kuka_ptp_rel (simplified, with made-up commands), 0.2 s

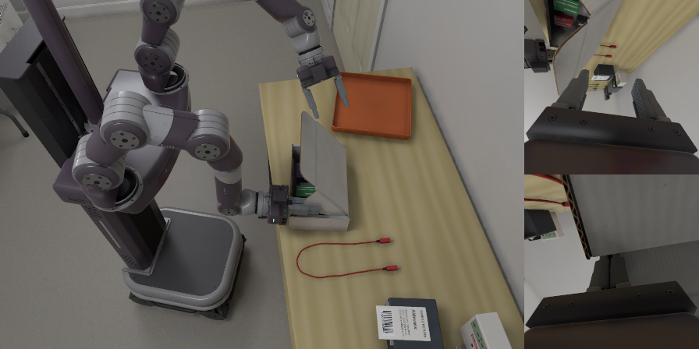R joints -15 38 62 83 6 -87 0, 536 -82 112, 98 16 -12, -16 99 -1, 6. L joints 6 19 12 104 -112 -36 49, 539 118 280, 46 -50 -74, 87 41 26, 69. Torso joints 725. Base. Camera 566 -664 1115, -16 54 -83, 98 21 -5

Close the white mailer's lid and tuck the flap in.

R: GRIP(4.1)
L: PTP_REL {A1 -5.19, A2 5.62, A3 -4.61, A4 -5.37, A5 -13.77, A6 -2.44, A7 12.50}
